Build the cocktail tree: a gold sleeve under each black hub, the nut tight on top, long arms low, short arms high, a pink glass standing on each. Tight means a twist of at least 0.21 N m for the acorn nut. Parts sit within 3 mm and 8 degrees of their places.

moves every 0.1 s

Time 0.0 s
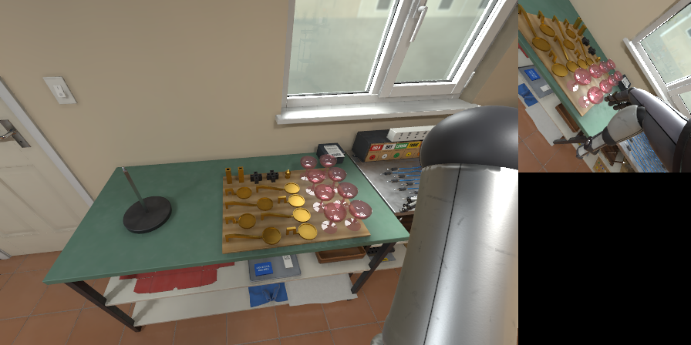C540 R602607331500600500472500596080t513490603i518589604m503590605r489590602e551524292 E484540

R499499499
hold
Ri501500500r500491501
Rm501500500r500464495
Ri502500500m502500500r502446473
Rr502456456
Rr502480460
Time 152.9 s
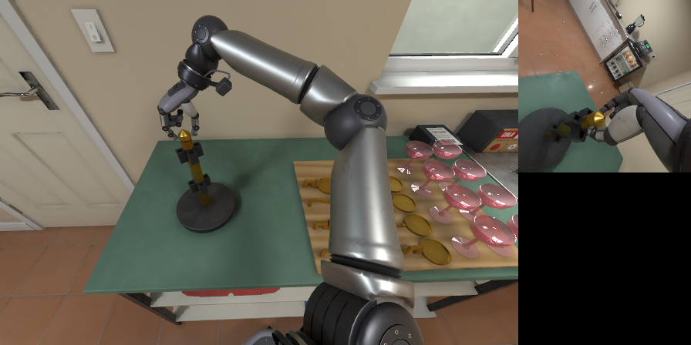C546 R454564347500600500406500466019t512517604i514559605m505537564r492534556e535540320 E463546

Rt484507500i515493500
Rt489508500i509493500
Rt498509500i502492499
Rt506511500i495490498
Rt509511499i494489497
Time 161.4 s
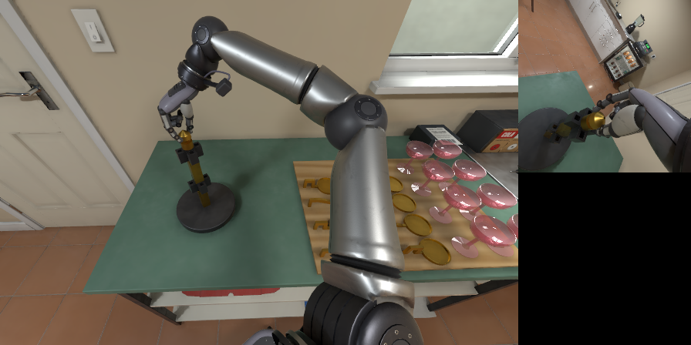C546 R454564347500600500406500466004t499526605i525549606m505537564r492534556e535541320 E463546

Rt510506499i494494497
Rt511506498i493494497
Rt512506498i493494497
Rt512508498i493493497
Rt511509498i494492497
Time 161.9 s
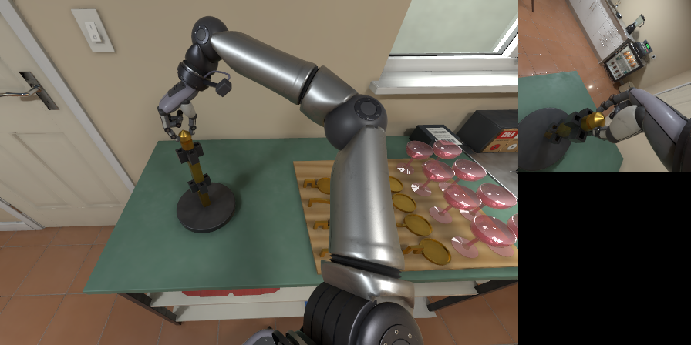C546 R454565347500600500406500466012t506521605i518554606m505537564r492534556e535541320 E463546

Rt510510497
Rt505500500i497500500
Rt503498499i499502500
Rt502496500i499504500
Rt499497500i501503500
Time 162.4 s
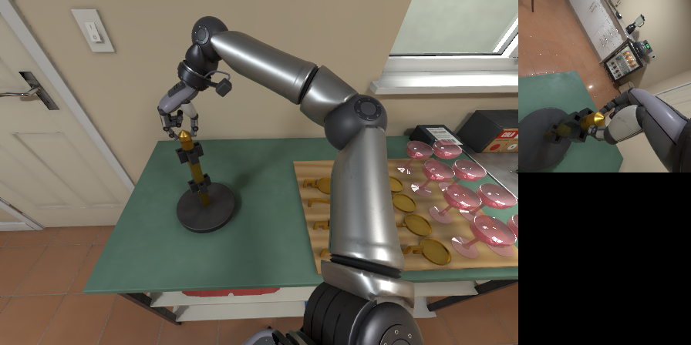C546 R454564347500600500406500466016t513518604i512558606m505537564r492534556e535541320 E463546

Rt493499500i507501500
Rt486503500i513497500
Rt485507500i515494500
Rt489508500i509493500
Rt498509500i502492499
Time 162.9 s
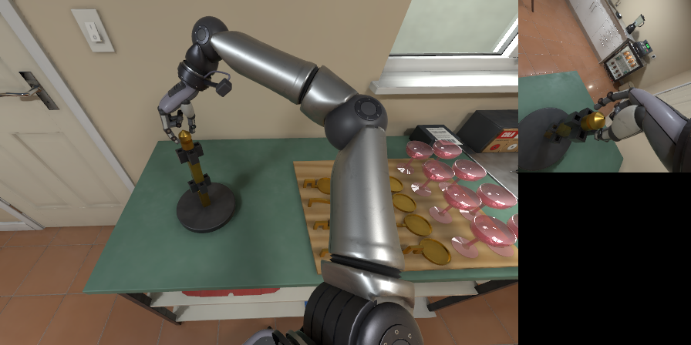C546 R454564347500600500406500466012t497521605i528554606m505537564r492534556e535541320 E463546

Rt506511499i496490497
Rt509511499i494489497
Rt509506500i495493498
Ri495494498
Rt510505499i494494497
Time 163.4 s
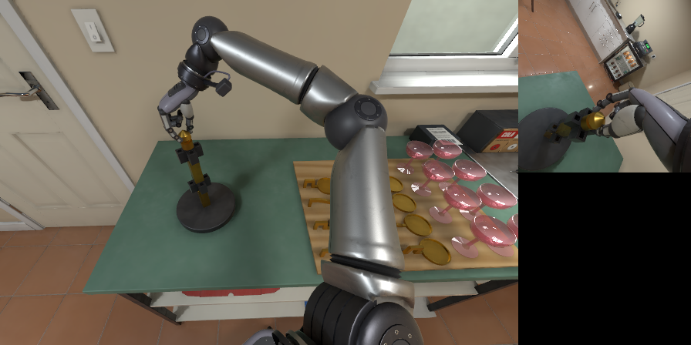C546 R454564347500600500406500466005t499526605i525549605m505537564r492534556e535541320 E463546

Rt511506498i494495497
Rt512506498i493494497
Rt512507498i493494498
Rt511508498i493493498
Rt510510497
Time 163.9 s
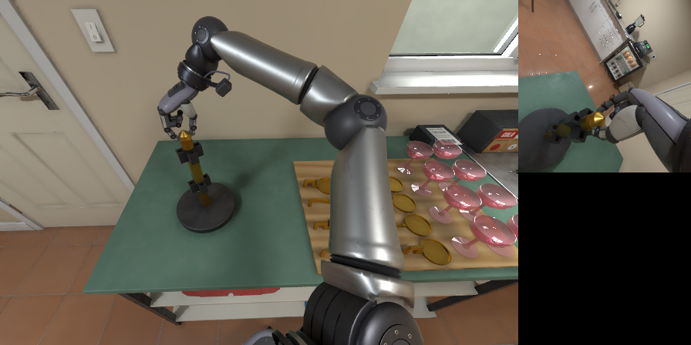C546 R454564347500600500406500466012t508521605i517555606m505537564r492534556e535541320 E463546

Rt508511497
Rt504499500i498501500
Rt503496500i498504500
Rt501496500i498504500
Rt496497500i504503500
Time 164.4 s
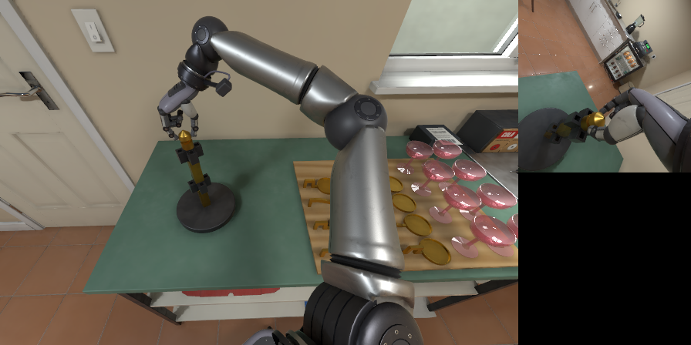C546 R454564347500600500406500466018t514517605i512558606m505537564r492534556e535541320 E463546

Rt489501500i511499500
Rt484506500i515495500
Rt486508500i512493500
Rt495509500i505492499
Rt504510499i498490498
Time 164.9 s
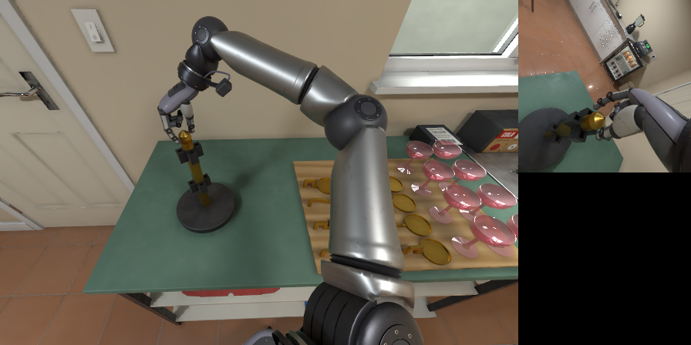C546 R454564347500600500406500466009t496523605i528553606m505537564r492534556e535541320 E463546

Rt509511499i494489497
Rt509507500i494492498
Ri495494498
Rt509505500i494494498
Rt510506498i494494497
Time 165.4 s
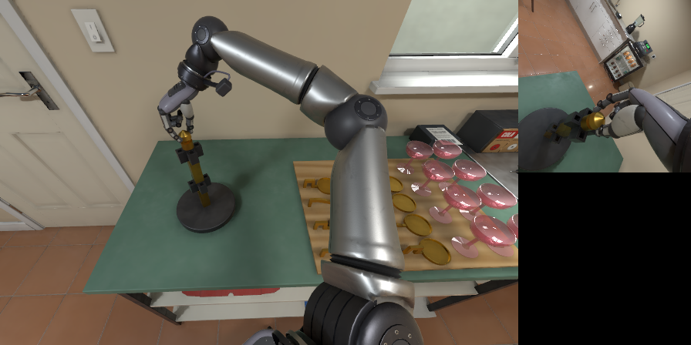C546 R454564347500600500406500466006t500525605i524550605m505537564r492534556e535541320 E463546

Rt511506498i493494497
Rt512507498i494494497
Rt512508498i494493497
Rt511510497i495492497
hold
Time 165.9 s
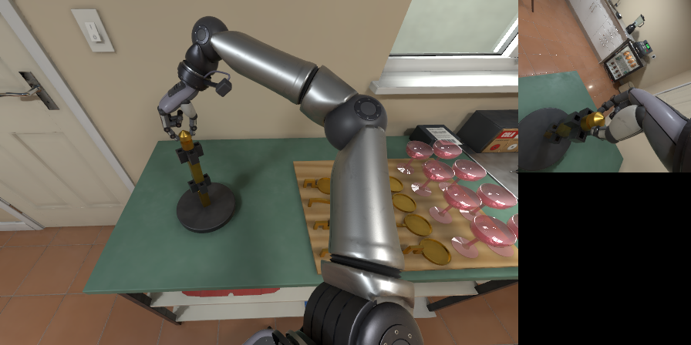C546 R454565347500600500406500466013t509521605i515555605m505537564r492534556e535541320 E463546

Rt504500500i497501500
Rt503497500i499503500
Rt502496500i499504500
Rt498497500i501503500
Rt491499500i508501500
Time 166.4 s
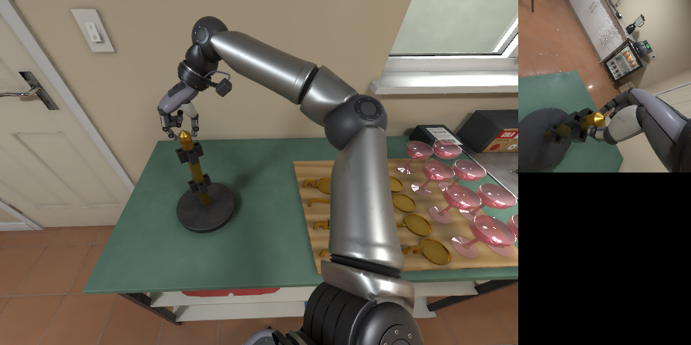C546 R454565347500600500406500466018t513517605i513559605m505537564r492534556e535541320 E463546

Rt485504500i513496500
Rt485507500i514493500
Rt491509500i508492500
Rt500510500i501491499
Rt507511499i495490498
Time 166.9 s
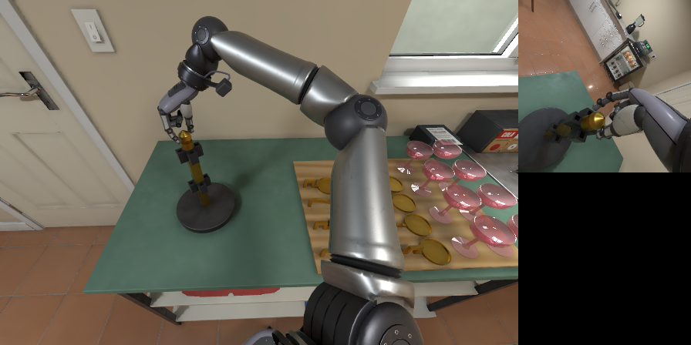C546 R454564347500600500406500466007t497525605i528551606m505537564r492534556e535541320 E463546

Rt509510499i494490497
Rt509506500i495493498
Rt509505499i494494497
Rt510505499
Rt511506498i494495497
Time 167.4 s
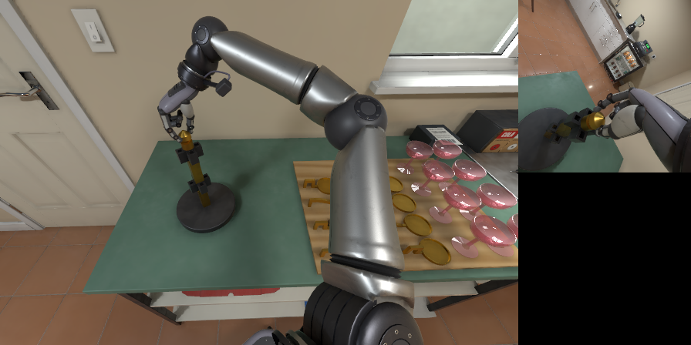C546 R454565347500600500406500466007t501525605i524551605m505537564r492534556e535541320 E463546

Rt511507498i493494497
Rt512508498i493494497
Rt511509498i493492498
Rt510510497
Rt508511497
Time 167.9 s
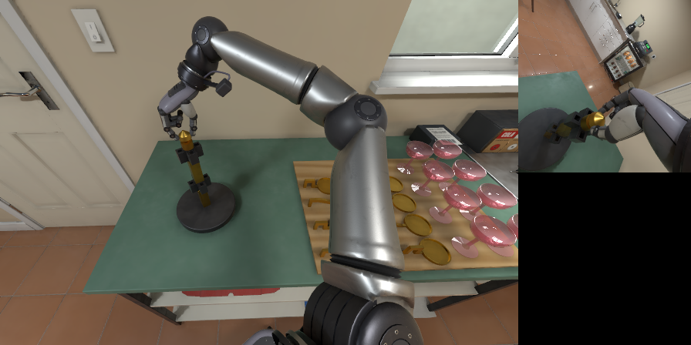C546 R454565347500600500406500466013t510521605i514555606m505537564r492534556e535541320 E463546

Rt504499500i499502500
Rt502496500i499504500
Rt500496500
Rt494498499i505502499
Rt487502499i512498499
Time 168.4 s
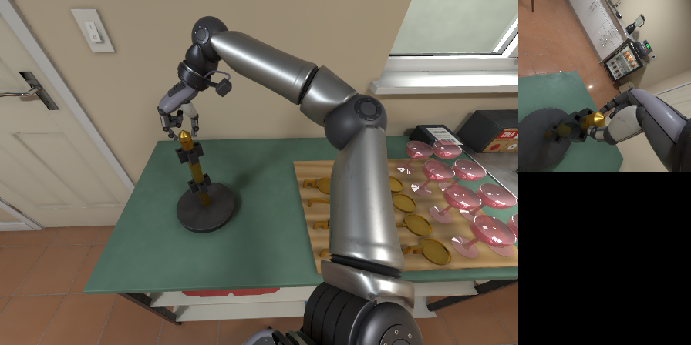C546 R454564347500600500406500466018t512517604i513559606m505537564r492534556e535541320 E463546

Rt484506500i515494500
Rt488508500i511493500
Rt496509500i503492499
Rt505510500i497490498
Rt508510499i494489497
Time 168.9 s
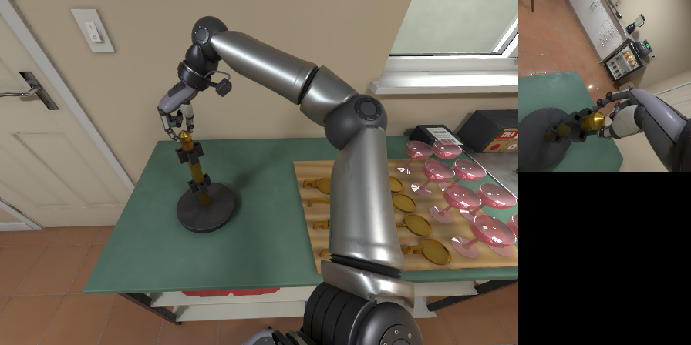C546 R454564347500600500406500466004t498526604i527550605m505537564r492534556e535541320 E463546

Rt509506500i495493498
Rt509505500i495494498
Rt509505500i494494498
Rt510505499i494495498
Rt511506498i493495497
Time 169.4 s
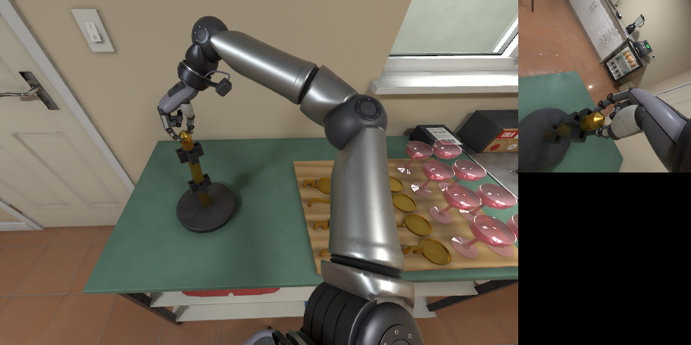C546 R454564347500600500406500466007t501524605i523551605m505537564r492534556e535541320 E463546

Rt512507498i493494497
Rt512508498i494493497
R500500499t511509498i495492498
hold
Rt505500500i498501500
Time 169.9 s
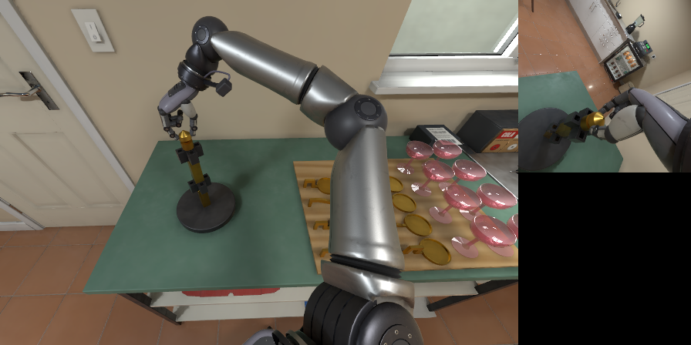C546 R454564347500600500406500466013t511521605i513556606m505537564r492534556e535541320 E463546

Rt503497500i499503500
Rt502496500i500504500
Rt497497499i503503499
Rt489500500i509500500
Rt485504500i514496500
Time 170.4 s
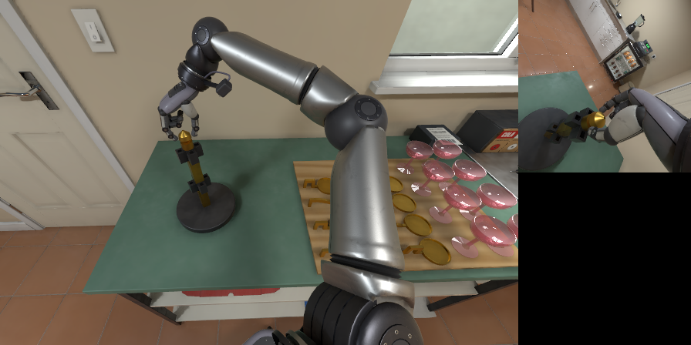C546 R454565347500600500406500466019t510517604i516559605m505537564r492534556e535541320 E463546

Rt485507500i513493500
Rt493509499i507492499
Rt501510500i499491499
Rt508511499i494489498
Rt510507500
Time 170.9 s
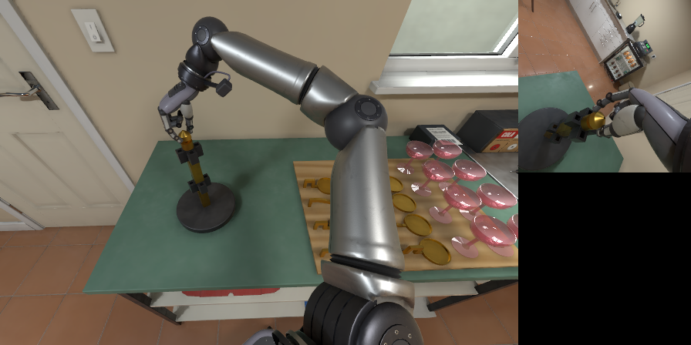C546 R454565347500600500406500466004t498527605i526549605m505537564r492534556e535541320 E463546

Ri495493498
Rt509505499i495494497
Rt510505499i494494497
Rt511506498i493494497
Rt512507498i493494497
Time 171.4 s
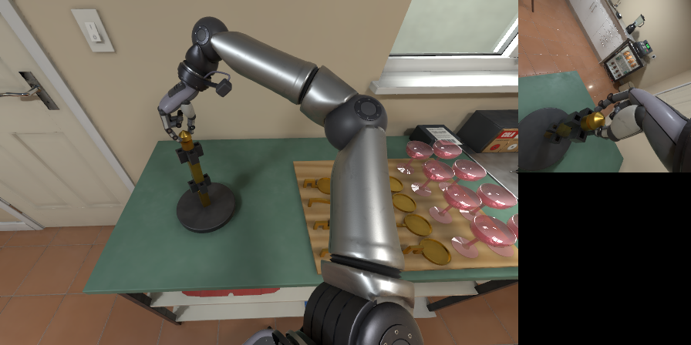C546 R454565347500600500406500466008t502523604i522552605m505537564r492534556e535541320 E463546

Rt512508498i493493497
Rt511509498i494492497
Rt510510497
Rt505500500i497500500
Rt503498500i499502500
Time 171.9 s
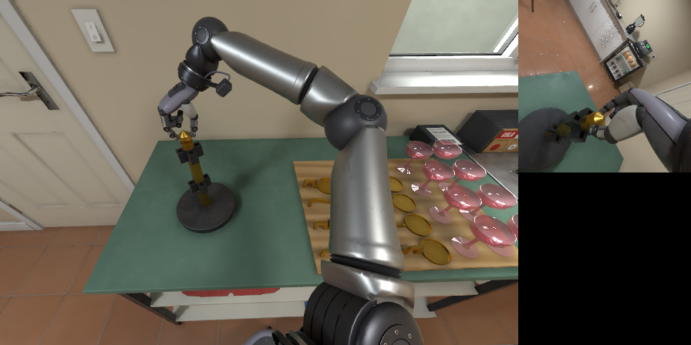C546 R454565347500600500406500466014t512520605i513556605m505537564r492534556e535541320 E463546

Rt502496500i499504500
Rt499497500i501503500
Rt493499500i507501500
Rt486503500i513497500
Rt484507500i514494500
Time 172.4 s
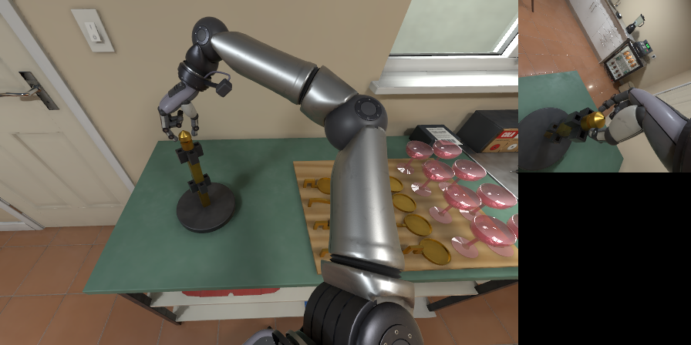C546 R454565347500600500406500466018t507517605i519559606m505537564r492534556e535541320 E463546

Rt489508500i509493500
Rt498509499i502492499
Rt506511499i496490498
Rt509511499i494489497
Rt509506500i495493498
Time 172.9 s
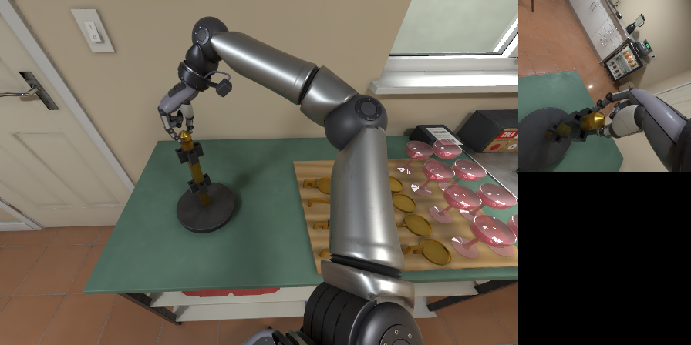C546 R454565347500600500406500466003t499527604i526549605m505537564r492534556e535541320 E463546

Rt509505500i495494498
Rt510505499i494494497
Rt511505498i494495497
Rt511506498i493494497
Rt512507498i493494497
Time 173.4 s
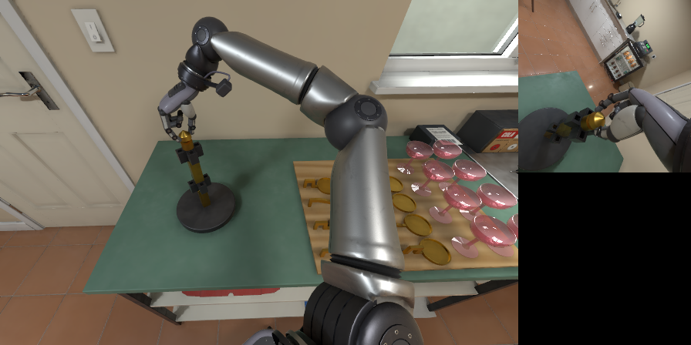C546 R454565347500600500406500466009t503523604i521553605m505537564r492534556e535541320 E463546

Rt511509498i493493498
Rt510510498
hold
Rt504499500i498501500
Rt503496500i499504500
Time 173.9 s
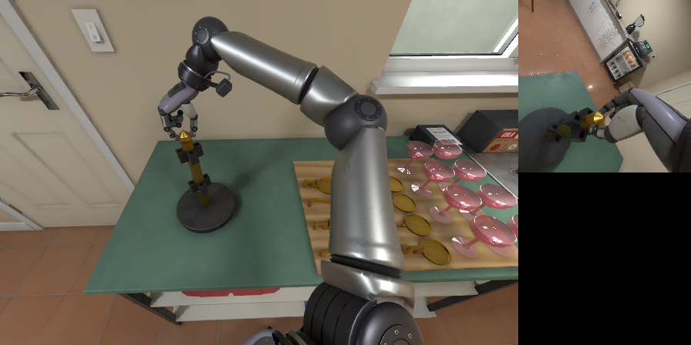C546 R454565347500600500406500466013t512520605i513556606m505537564r492534556e535541320 E463546

Rt501496499
Rt496497499i504503499
Rt488501500i510499500
Rt484505500i514495500
Rt486508500i512493500
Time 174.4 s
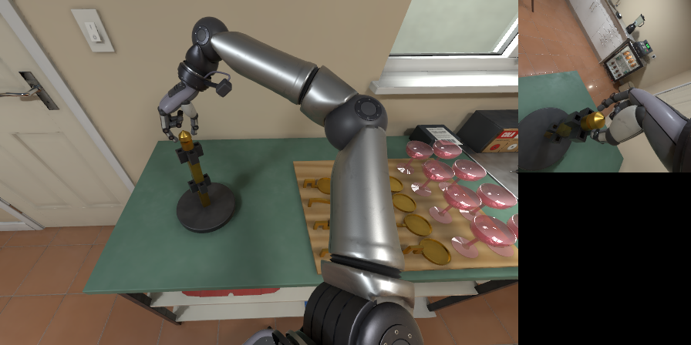C546 R454565347500600500406500466017t503518605i522558606m505537564r492534556e535541320 E463546

Rt495509500i505492499
Rt503510500i498490499
Rt508511499i494489497
Rt509507500i494492498
Rt509506500
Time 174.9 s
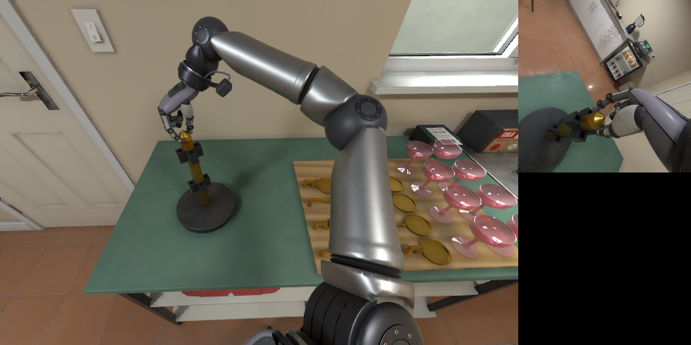C546 R454565347500600500406500466004t499527604i526549605m505537564r492534556e535541320 E463546

Ri495494498
R499500499t510506499i494494498
Rt511506498i493494497
Rt512507498i493494497
Rt512508498i494493497
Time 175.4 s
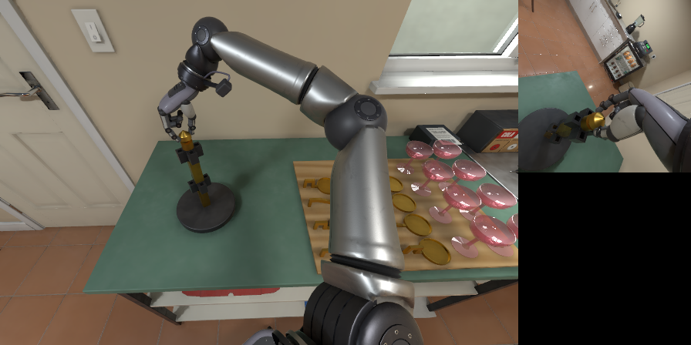C546 R454565347500600500406500466011t504522605i519553606m505537564r492534556e535541320 E463546

Rt511510497i495492497
Rt509511497
Rt505500500i498501500
Rt503497500i499503500
Rt502496500i499505500
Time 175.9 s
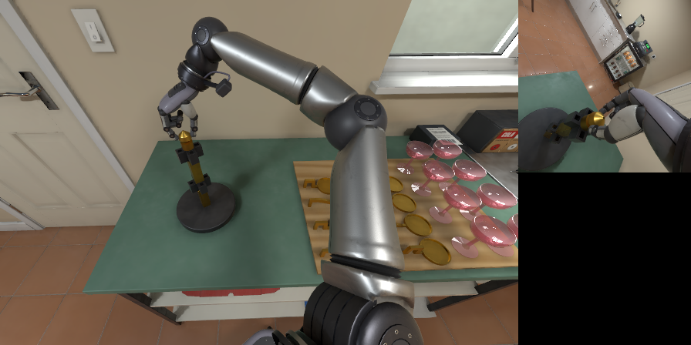C546 R454565347500600500406500466015t513519605i513557606m505537564r492534556e535541320 E463546

Rt498497500i501503500
Rt491499500i508501500
Rt485504500i513496500
Rt485507500i514493500
Rt491509499i508492499
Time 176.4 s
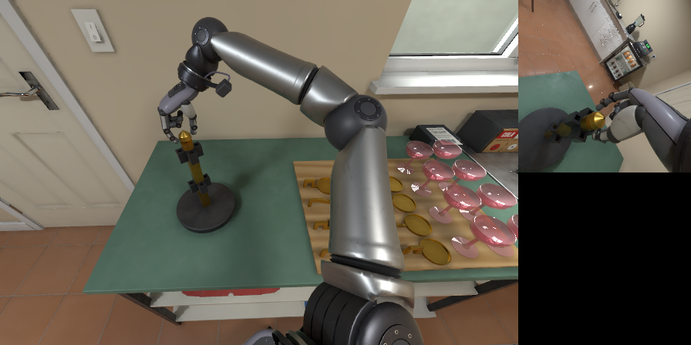C546 R454565347500600500406500466015t500519605i525556606m505537564r492534556e535541320 E463546

Rt500510499i501491499
Rt507511499i495490498
Rt509510499i494490497
Rt509506500i495493498
Rt509505500i494494498
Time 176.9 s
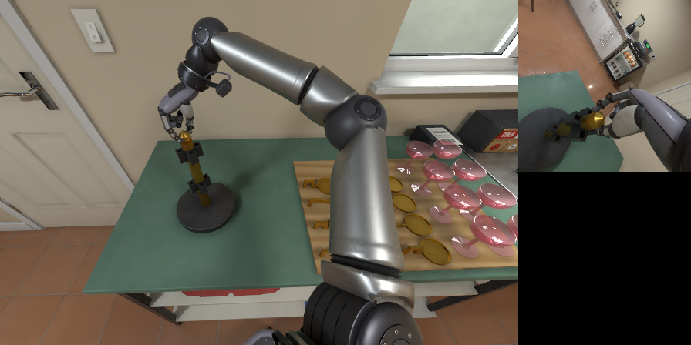C546 R454565347500600500406500466003t499527604i526549605m505537564r492534556e535541320 E463546

Rt510505499
Rt511505499i493494497
Rt512506498i494494497
Rt512508498i493494497
Rt511509497i494492497
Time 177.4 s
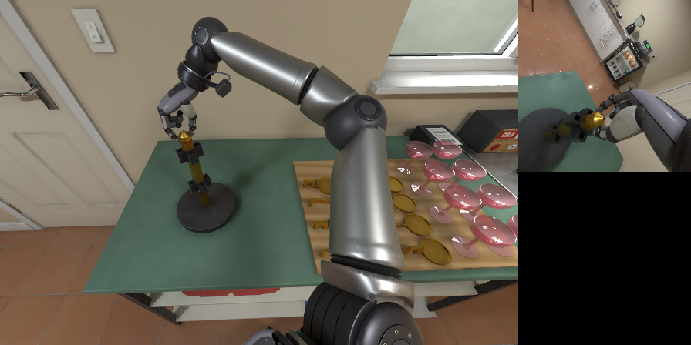C546 R454565347500600500406500466011t506522604i519554606m505537564r492534556e535541320 E463546

Rt510510497
Ri498491497
Rt504499500i498502500
Rt503496500i499505500
Rt501496500
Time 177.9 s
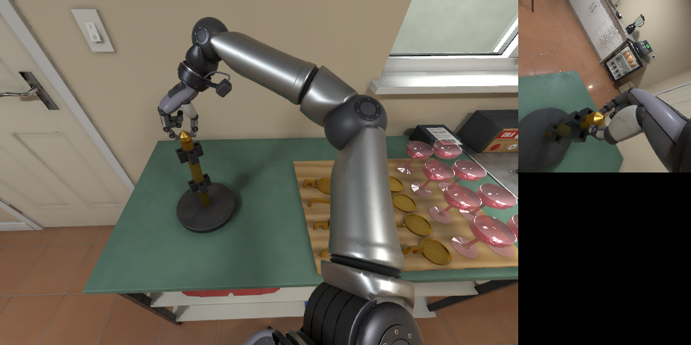C546 R454565347500600500406500466016t513519604i512557605m505537564r492534556e535541320 E463546

Rt494498500i505502500
Rt487502500i512498500
Rt484506500i515494500
Rt488508500i510493500
Rt496509500i503492499
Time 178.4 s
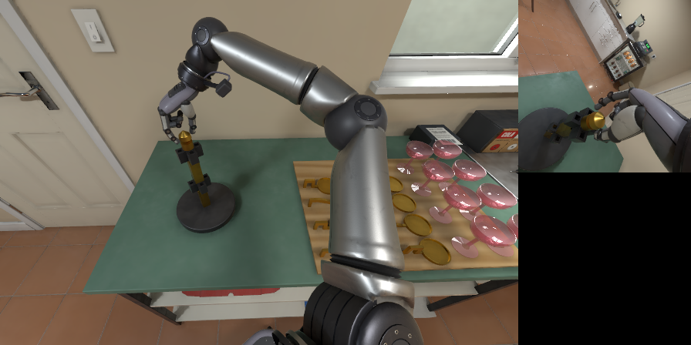C546 R454565347500600500406500466012t498521605i527555606m505537564r492534556e535541320 E463546

Rt505510499i497490498
Rt508511499i494489497
Rt509506500i495493498
Rt509505500i495494498
Rt510505500i495494498
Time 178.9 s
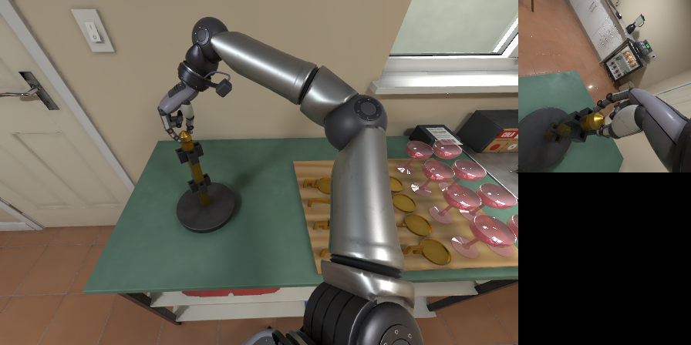C546 R454565347500600500406500466005t499526605i525550605m505537564r492534556e535541320 E463546

Rt510506499i494494498
Rt511506498i493494497
Rt512507498i493494497
Rt512508498i494493497
Rt511510497i495492497
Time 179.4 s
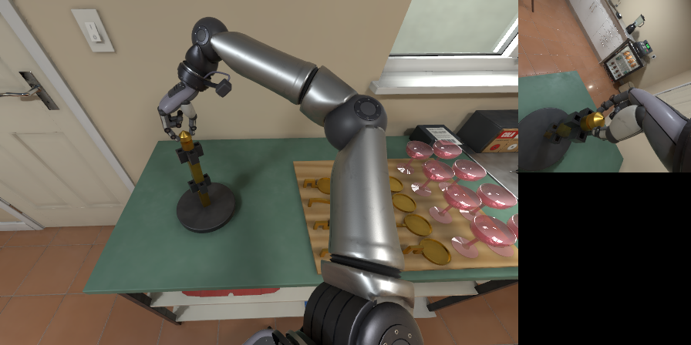C546 R454565347500600500406500466012t507521605i517554605m505537564r492534556e535541320 E463546

hold
Rt505500500i498501500
Rt503497500i499504500
Rt502496500i499505500
Rt497497500i503503500
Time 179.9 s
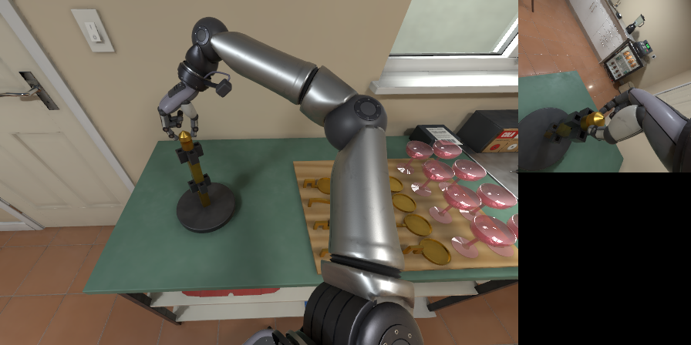C546 R454565347500600500406500466017t514518605i513558605m505537564r492534556e535541320 E463546

Rt489500500i509500500
Rt484505500i514495500
Rt486508500i513493500
Rt493509500i506492500
Rt502510500i499491499
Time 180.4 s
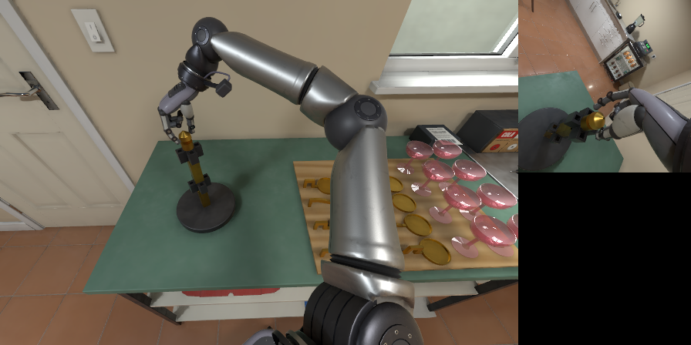C546 R454565347500600500406500466010t497523605i528553606m505537564r492534556e535541320 E463546

Rt507511499i494489498
Rt510507500
Ri495493498
Rt509505499i495494497
Rt510505499i494494497
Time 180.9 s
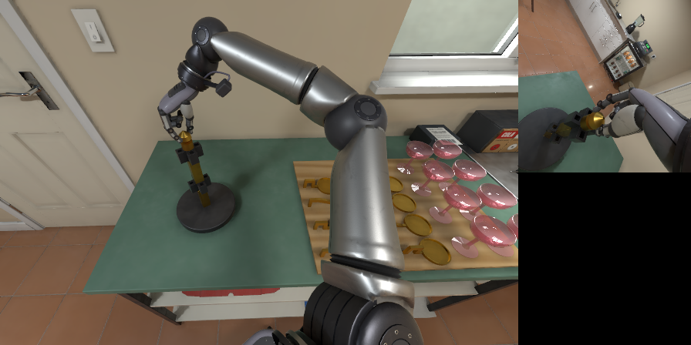C546 R454565347500600500406500466005t500525605i525550606m505537564r492534556e535541320 E463546

Rt511506498i494494497
Rt511507498i493494497
Rt511508498i493493497
Rt511509497i494492497
Rt510510497
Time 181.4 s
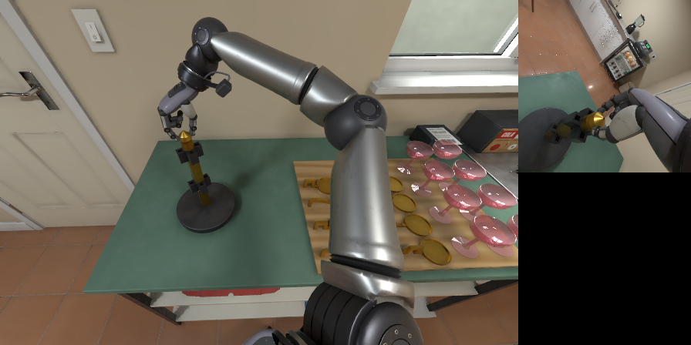C546 R454565347500600500406500466012t508521605i515555605m505537564r492534556e535541320 E463546

Rt506500500i497501500
Rt504498500i498503500
Rt503496500i499505500
Rt500497500i501503500
Rt493499500i507501500
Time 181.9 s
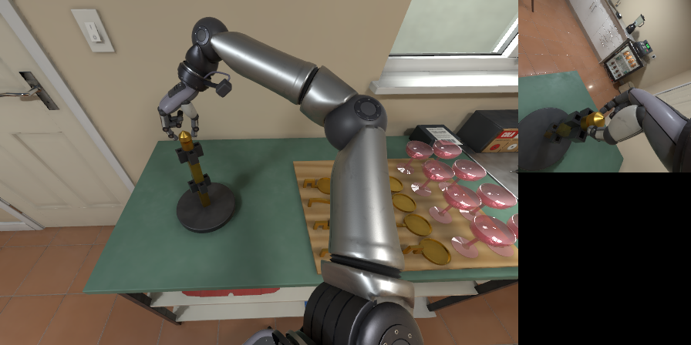C546 R454565347500600500406500466018t514517604i513559605m505537564r492534556e535541320 E463546

Rt486503500i513497500
Rt484507500i514493500
Rt489508500i509493500
Rt498509500i502492499
Rt506511499i496490498
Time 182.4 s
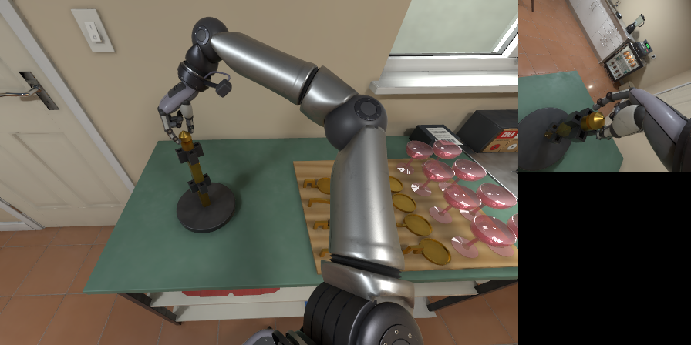C546 R454565347500600500406500466008t497524605i528552606m505537564r492534556e535541320 E463546

Rt509511499i494489497
Rt509506500i495493498
Rt509505500i495494498
Rt510505499i494494497
Rt511505498i494495497
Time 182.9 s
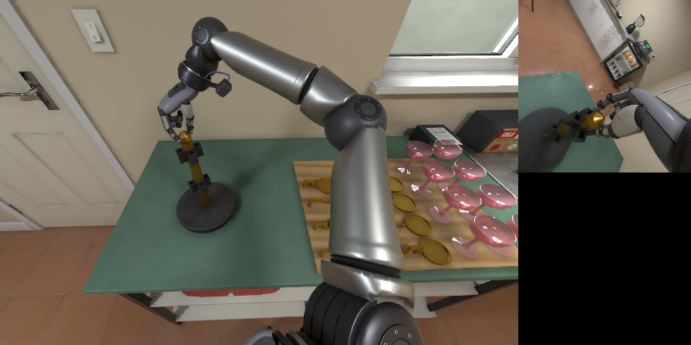C546 R454565347500600500406500466006t500525605i524550605m505537564r492534556e535541320 E463546

Rt512506498i493495497
Rt512507498i493494497
Rt512508498i493493498
Rt511509498i495492498
hold
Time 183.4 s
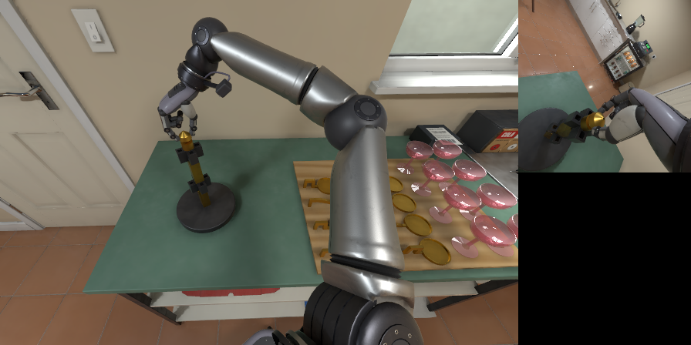C546 R454565347500600500406500466012t508521604i515555606m505537564r492534556e535541320 E463546

Rt506499500i497502500
Rt505496500i498505500
hold
Rt496497500i504503500
Rt489501500i511499500
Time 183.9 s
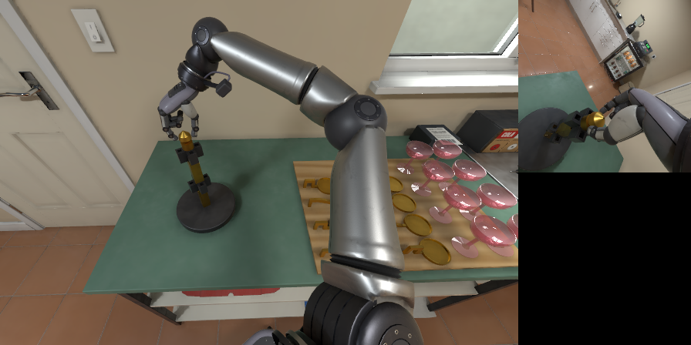C546 R454565347500600500406500466018t513517604i513559606m505537564r492534556e535541320 E463546

Rt484505500i515495500
Rt486508500i512493500
Rt494509500i504492499
Rt503510499i497490498
Rt509511499i494489497
